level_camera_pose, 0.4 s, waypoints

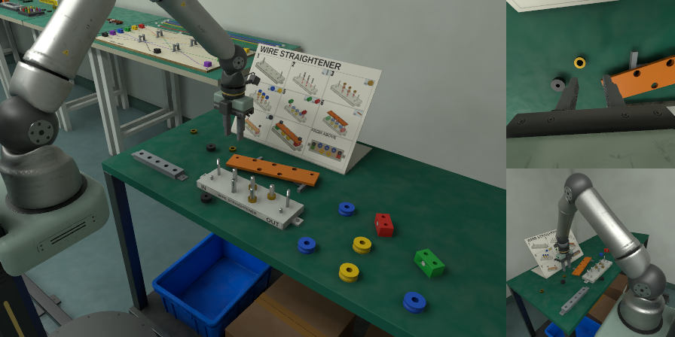R -51 555 1057, 0 100 0, 79 0 -62, 38. Base. Camera 627, 1 54 84, 100 -1 0
R487639514500600500579500438038 B500500500

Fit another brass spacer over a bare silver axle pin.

R486645520500600500579500438038
